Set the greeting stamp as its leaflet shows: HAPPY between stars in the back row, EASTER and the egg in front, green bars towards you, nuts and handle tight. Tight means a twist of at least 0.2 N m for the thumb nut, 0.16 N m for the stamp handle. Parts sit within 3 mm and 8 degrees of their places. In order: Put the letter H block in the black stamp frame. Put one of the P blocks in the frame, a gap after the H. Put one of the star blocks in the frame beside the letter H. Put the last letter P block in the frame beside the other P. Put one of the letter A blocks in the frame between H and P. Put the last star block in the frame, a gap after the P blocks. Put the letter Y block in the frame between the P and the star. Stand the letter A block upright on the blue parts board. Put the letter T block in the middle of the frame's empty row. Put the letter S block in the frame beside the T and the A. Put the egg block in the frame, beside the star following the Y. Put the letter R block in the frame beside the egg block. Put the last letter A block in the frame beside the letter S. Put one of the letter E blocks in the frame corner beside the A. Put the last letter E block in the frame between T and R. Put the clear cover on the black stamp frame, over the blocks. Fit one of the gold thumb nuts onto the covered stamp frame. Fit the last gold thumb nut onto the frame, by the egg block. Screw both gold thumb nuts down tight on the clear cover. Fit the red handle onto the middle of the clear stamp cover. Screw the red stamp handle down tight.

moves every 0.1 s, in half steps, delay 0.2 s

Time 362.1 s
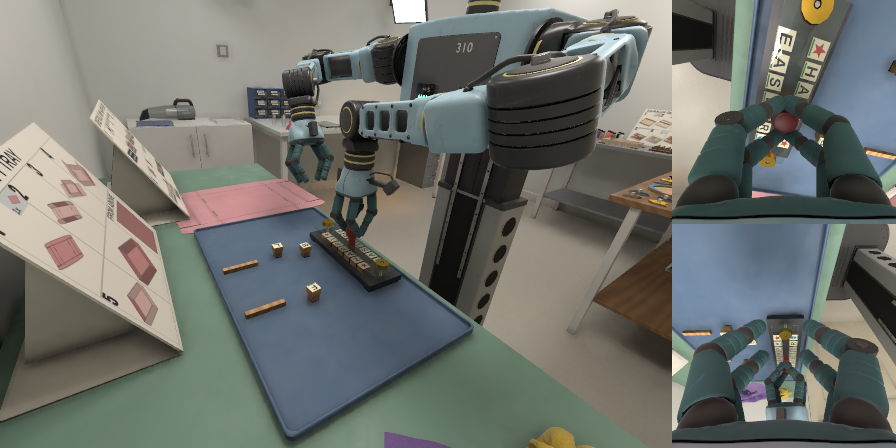C526 R489557434518594471585500552035t519475631i519526631m481525631r481475631e487494526 L514572395500600500432500426000t520504629i519495630m481496629r481506629e553505330

L504498498500526500500
L502498498500542500500
L502500498500572500500
L502500498500602500500
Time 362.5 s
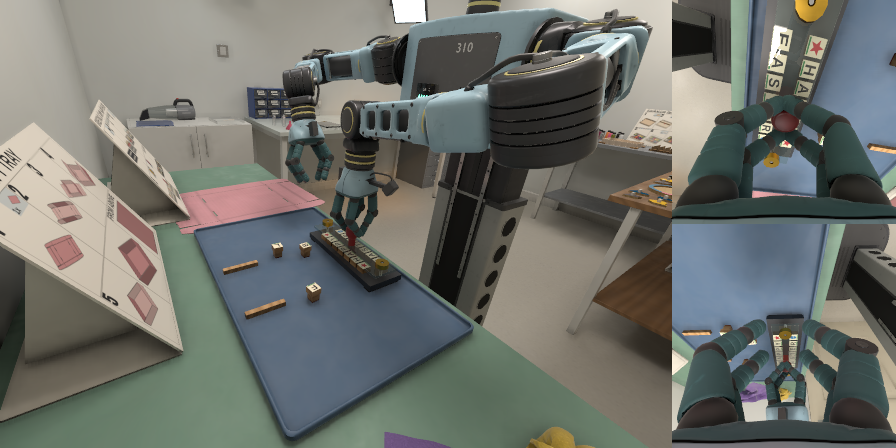C526 R489556434518594471585500552035t519475631i519526631m481525631r481475631e487494526 L514572395500600500427500432000t520504629i519495630m481496629r481506629e553504330

L502500498500624500500
L502500498500636500500
L502500498500640500500
L502500500500640500500
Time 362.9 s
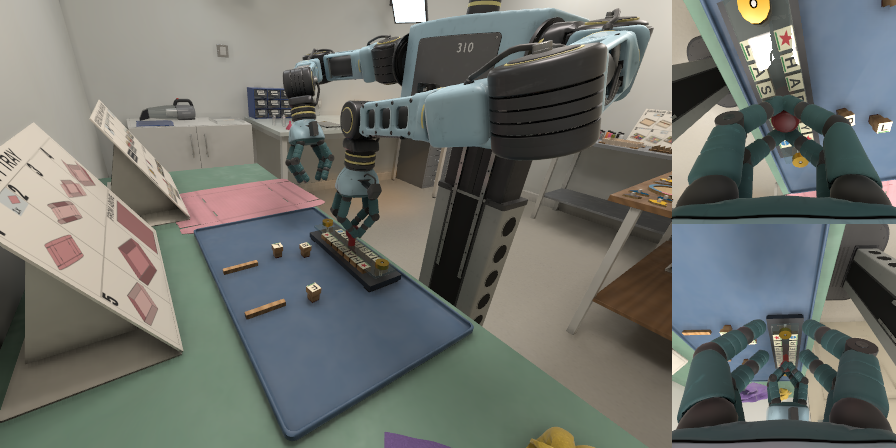C526 R489556434518594471585500552035t519475631i519526631m481525631r481475631e487494526 L514572395500600500402500479000t520504629i519495630m481496629r481506629e552502330

L502500500500640500500
L502500500500640500500e492476503
L502500500500640502500
L502500502500638502500
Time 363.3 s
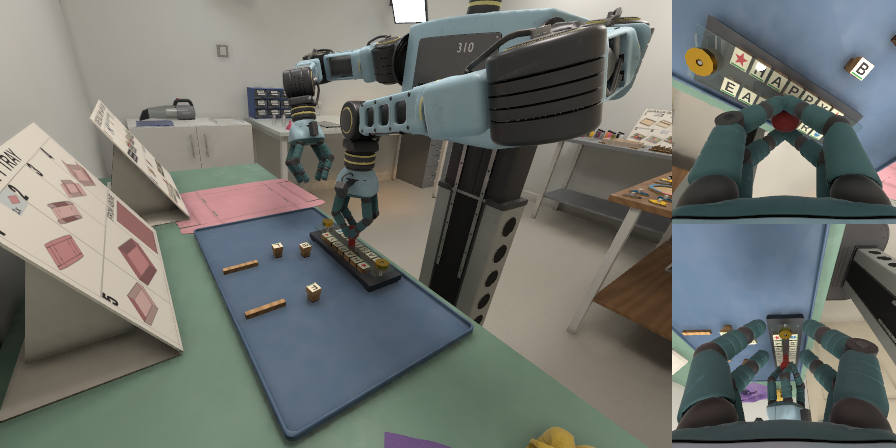C526 R489556434518594471585500552035t519475631i519526631m481525631r481475631e487494526 L514572395500600500415501553000t520504629i519495630m481496629r481506629e551499330

L502500502500628500500
L502500502500612500500
L502500502500576500500
L504500502500542500500
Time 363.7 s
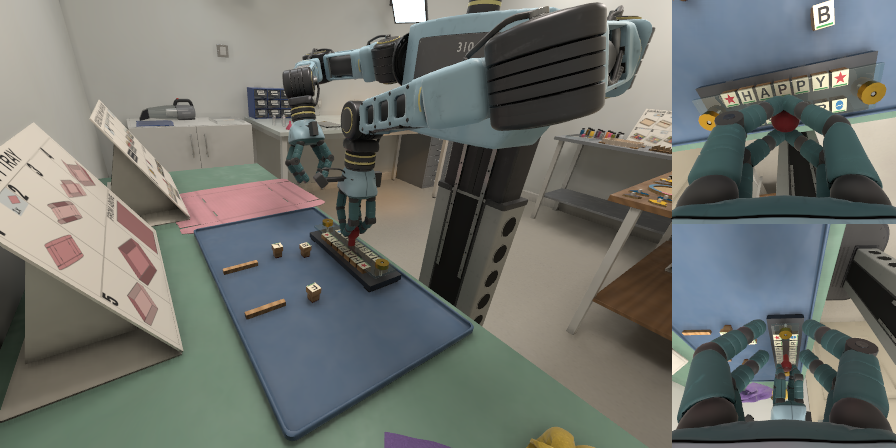C526 R489556434518594471585500552035t519475631i519526631m481525631r481475631e487494526 L514572394500600499472500596000t520504629i519495630m481496629r481506629e550496330

hold
hold
hold
hold
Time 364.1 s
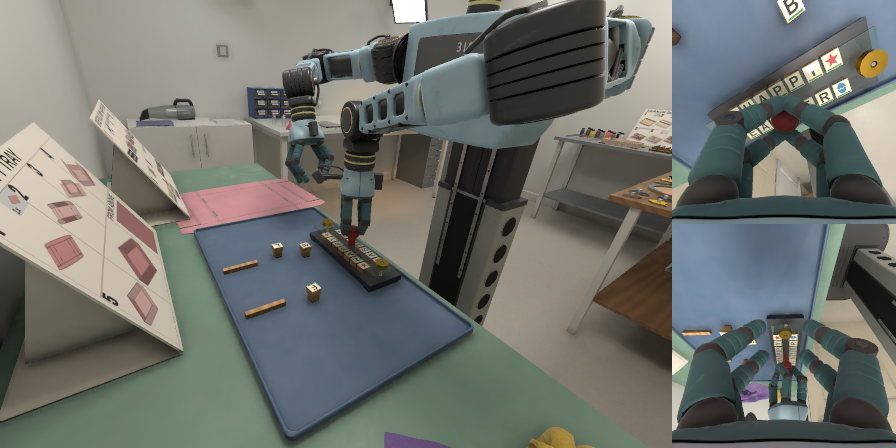C526 R489556434518594471585500552035t519475631i519526631m481525631r481475631e487494526 L514572394500600499498501600000t520504629i519495630m481496629r481506629e550495331

L504500502502542500500
L504500502500578500500
L504500502500576500500
L504500504500550500500
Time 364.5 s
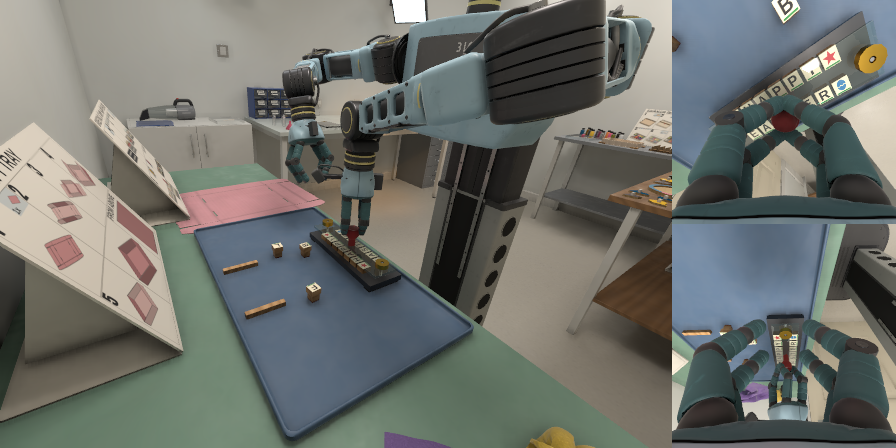C526 R489556434518594471585500552035t519475631i519526631m481525631r481475631e487494526 L514572394500600500508500600000t520504629i519495630m481496629r481506629e550494331

hold
Lt498478486m500532475
hold
hold
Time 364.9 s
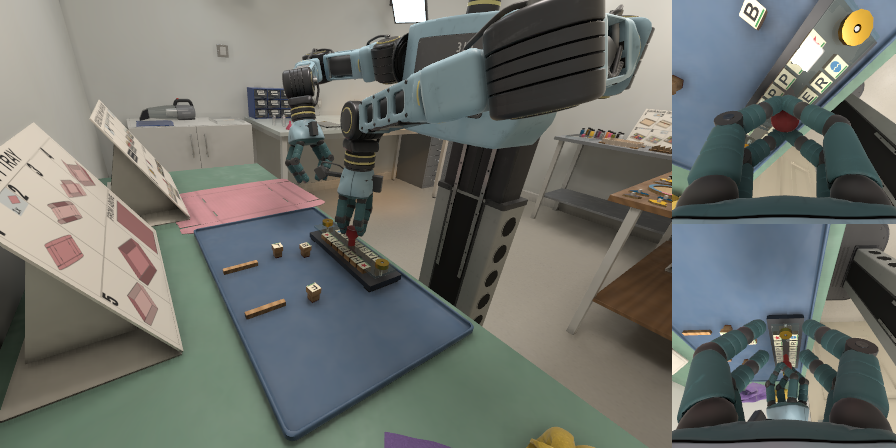C526 R489556434518594471585500552035t519475631i519526631m481525631r481475631e487494526 L514572394500600500535501594000t520503629i519494630m481497629r481507629e549493331

L504500502500522500500
L504500502500540500500
L504500502500538500500
hold
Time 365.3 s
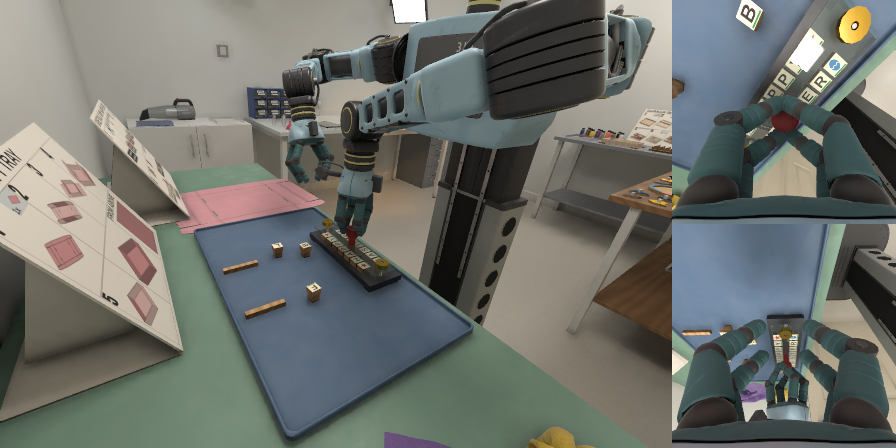C526 R489556434518594471585500552035t519475631i519526631m481525631r481475631e487494526 L514572394500600500540501592000t520503629i519494630m481497629r481507629e549493331

hold
hold
hold
hold
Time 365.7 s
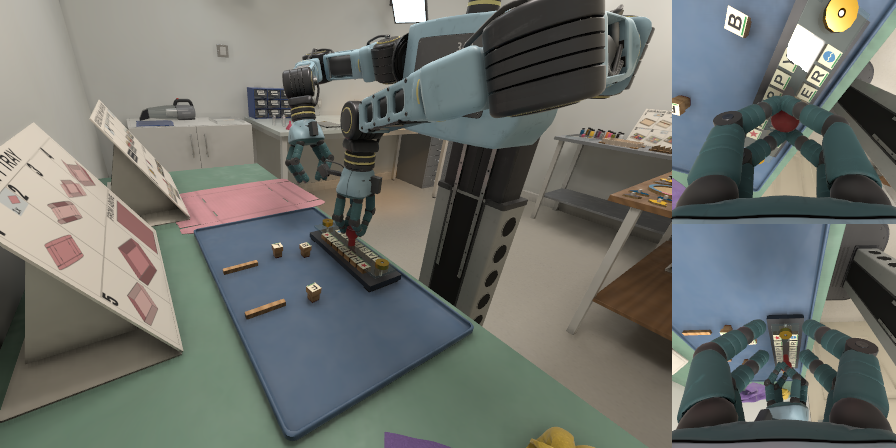C526 R489556434518594471585500552035t519475631i519526631m481525631r481475631e487494526 L514572394500600499552501586000t520502629i519493630m481498628r481507629e549493331

L504498502500524500500
L504498502500540500500
L504500504500540500500
hold
hold
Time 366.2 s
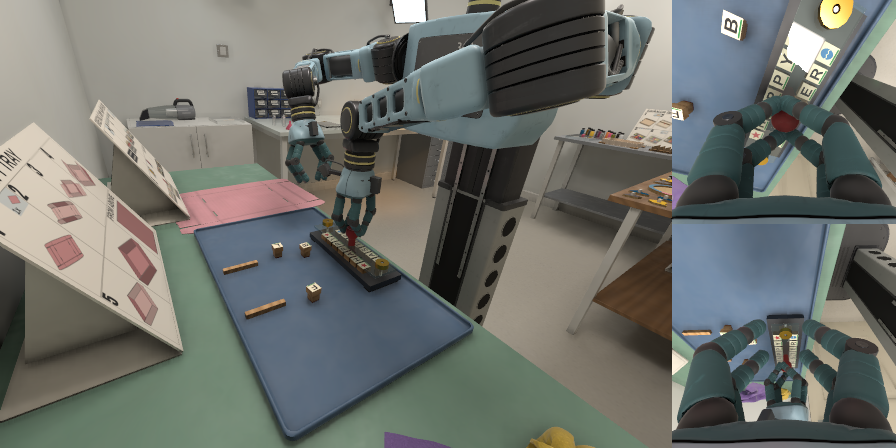C526 R489556434518594471585500552035t519475631i519526631m481525631r481475631e487494526 L514572394499600499559501581000t520502628i519493630m481498628r481507629e549493331

hold
hold
hold
Lt499483489i500533476m500527479r500469478
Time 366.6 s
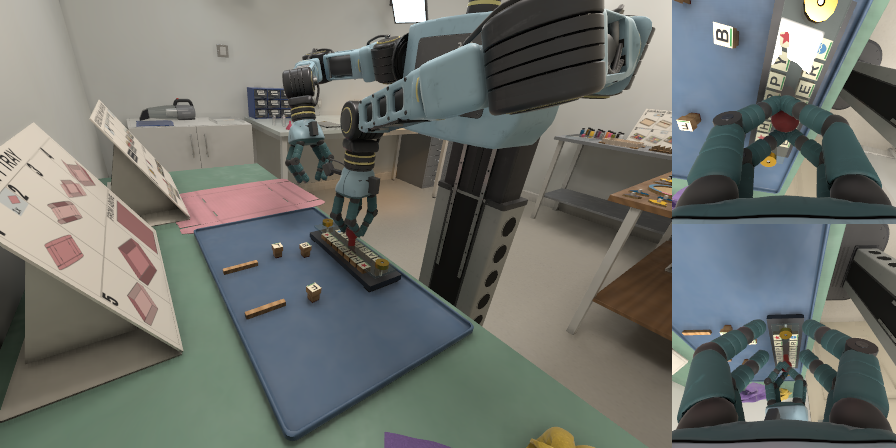C526 R489556434518594471585500552035t519475631i519526631m481525631r481475631e487494526 L514572394499600499567501574000t520502628i519493630m481498628r481507629e549492331

Lt499497496i500516489m500510492r500485491
Lt499515502i500493499m500488501r500507500
Lt499521503i500485501m500479503r500516502
L504500502t499520503i500484501m500479503
Lt499513502i500485502m500481503r500514502
Lt499504501i500494501m500492501r500506501
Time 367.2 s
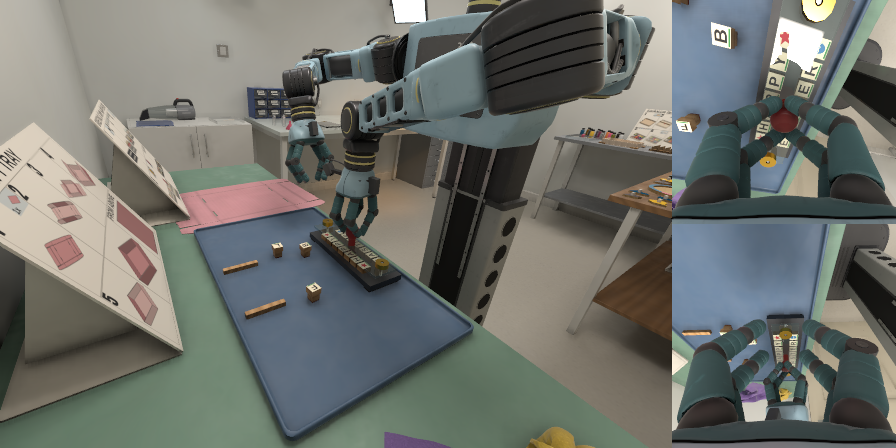C526 R489556434518594471585500552035t519475631i519526631m481525631r481475631e487494526 L514572395500600499568501573008t519513630i519488630m481491629r481511629e549492331

Lm500499500r500502500
Lt500499500i500501500
hold
hold
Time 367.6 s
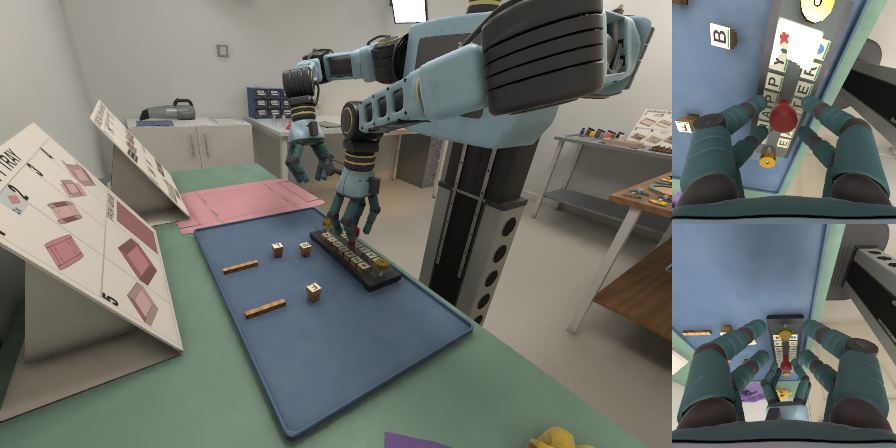C526 R489556434518594471585500552035t519475631i519526631m481525631r481475631e487494526 L514572395500600500568501574032t518524632i519476631m481476631r481523631e549492331

hold
L504490500
L504474500
L504450500
L502424500
L502404498e511448489
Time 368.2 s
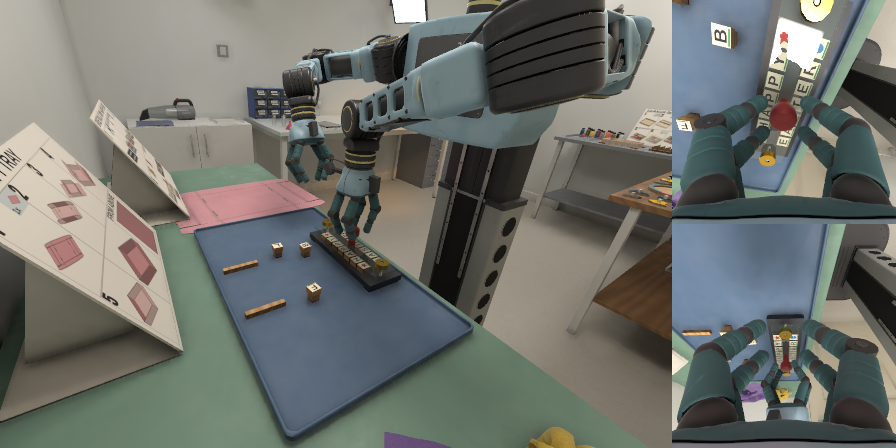C526 R489556434518594471585500552035t519475631i519526631m481525631r481475631e487494526 L514571395500600500568501574031t519524631i519476631m481476631r481523631e549492331

L504396498e511444493
L516406482
L532428460
L554454425
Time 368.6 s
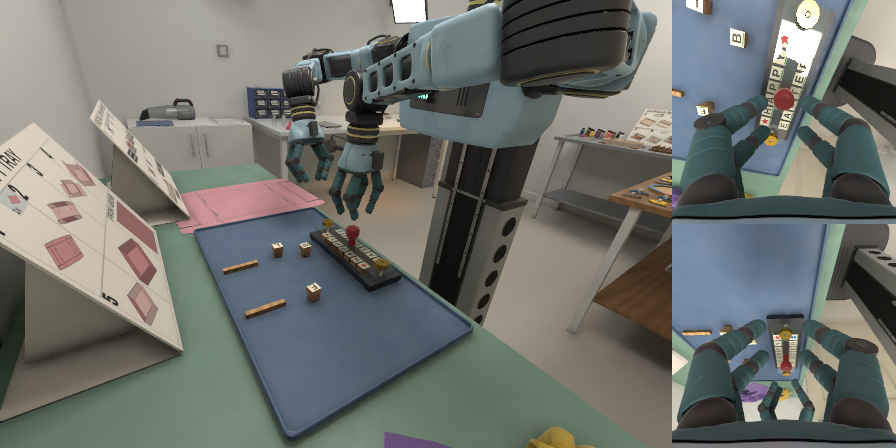C526 R489556434518594471585500552035t519475631i519526631m481525631r481475631e487494526 L514557395499600500568501574031t519524631i519476631m481476631r481523631e551485329

L576476393
L592490373500500498500
L599496366
L591500381e661508445
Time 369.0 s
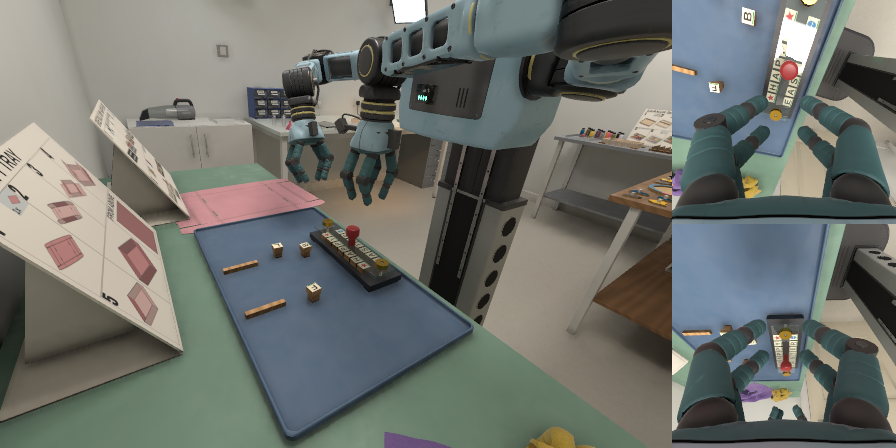C526 R489556434518594471585500552035t519475631i519526631m481525631r481475631e487495526 L521548385499600500568501574031t519524631i519476631m481476631r481523631e562480321

L574500407
L549500438
hold
L512502484
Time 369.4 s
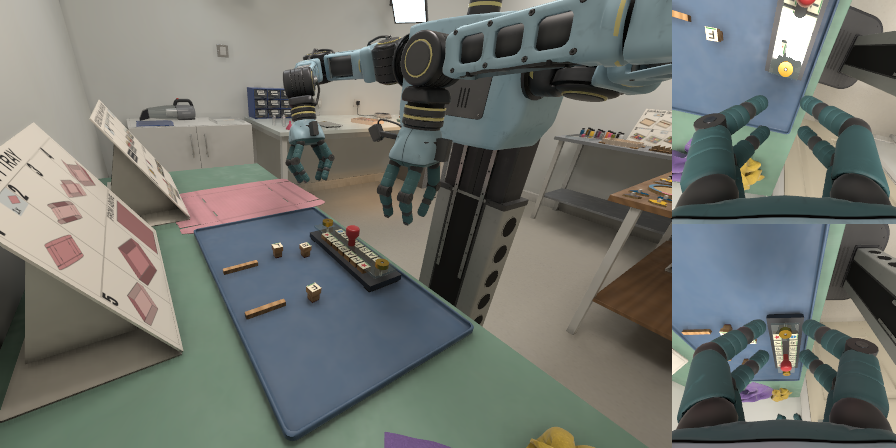C526 R489556434518594471585500552035t519475631i519526631m481525631r481475631e487494526 L535548366499600500568501573031t519524631i519476631m481476631r481523631e587481311

hold
hold
hold
hold
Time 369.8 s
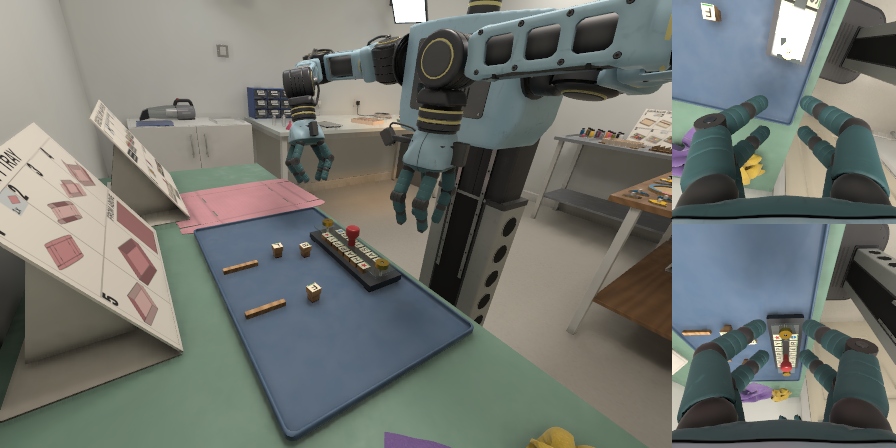C526 R489556434518594471585500552035t519475631i519526631m481525631r481475631e487494526 L538548362500600500568500574031t519524631i519476631m481476631r481523631e593482310

hold
hold
hold
hold
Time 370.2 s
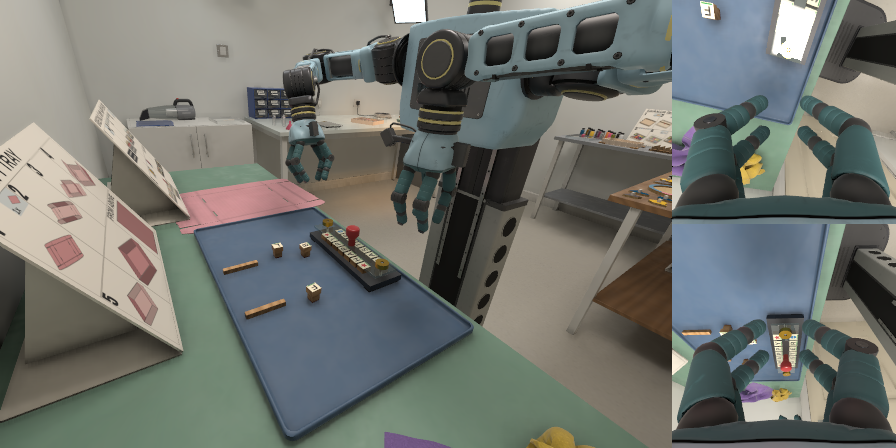C526 R489556434518594471585500552035t519475631i519526631m481525631r481475631e487494526 L538548362500600500568500574031t519524631i519476631m481476631r481523631e593482310

hold
hold
hold
hold
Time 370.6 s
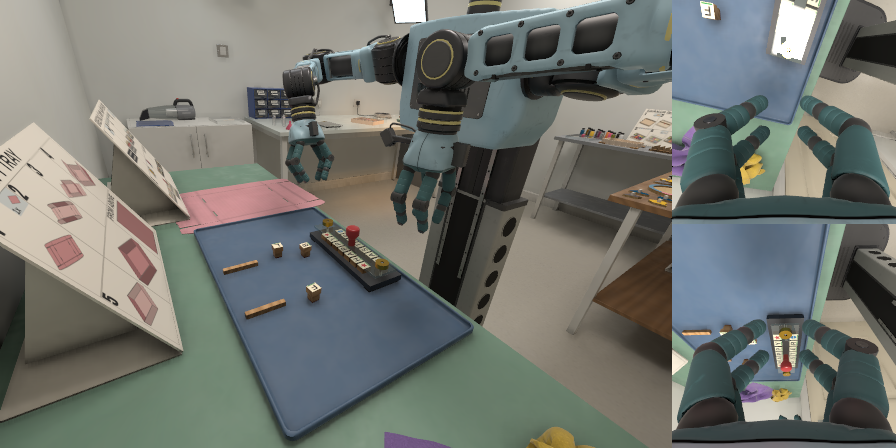C526 R489556434518594471585500552035t519475631i519526631m481525631r481475631e487494526 L538548362500600500568500574031t519524631i519476631m481476631r481523631e593482310

done
